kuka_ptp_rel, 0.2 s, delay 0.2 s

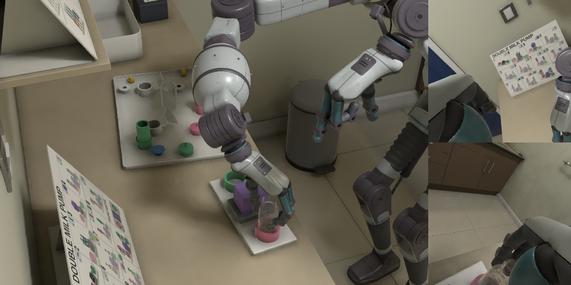R joints 111 15 -92 75 119 -65 -64, 720 160 92, 0 2 -100, -43 90 2, 41, tips 22 26 153, 34 87 155, 9 88 155. L joints 99 56 -34 120 69 -108 46, 645 295 413, 0 0 -100, -100 0 0, 83, tips 22 14 152, 22 -126 154, 8 -54 93. Torso joints 439. Base. Camera 1371 1058 1213, -38 -67 -64, -87 50 -1

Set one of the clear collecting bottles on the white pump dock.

R: PTP_REL {A1 0.06, A2 0.00, A3 -0.62, A4 -0.05, A5 0.37, A6 0.48, A7 -0.36}
R: GRIP(25.5)
L: GRIP(83.4)
